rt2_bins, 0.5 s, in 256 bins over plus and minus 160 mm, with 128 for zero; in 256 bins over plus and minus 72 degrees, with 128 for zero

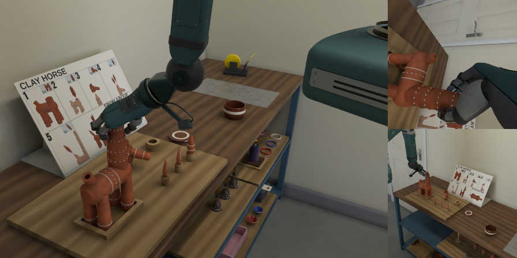R 524 286 239, 62 -18 -77, 27 96 0, 36, tips 15 20 124, 21 71 126, 4 70 125. Base. Camera -148 679 648, 64 -61 -46, -67 -74 4

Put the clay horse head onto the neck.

0 128 128 128 128 128 128 109 128 122 128 128 136 128 128 136 128 128 128 128
